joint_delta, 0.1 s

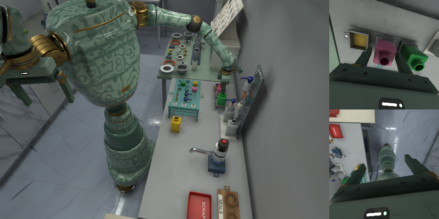R joints 158 78 -119 124 -117 146 -144, 279 -361 522, 0 0 -100, -72 -69 0, 110. L joints 76 53 -118 51 127 -60 39, 464 525 80, 1 -1 -100, 49 -87 1, 66. Torso joints 458. Base. Camera 782 -453 880, -44 53 -72, 78 63 -1

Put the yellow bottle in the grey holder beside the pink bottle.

R501500500500500501500500 L519514497525490489517500
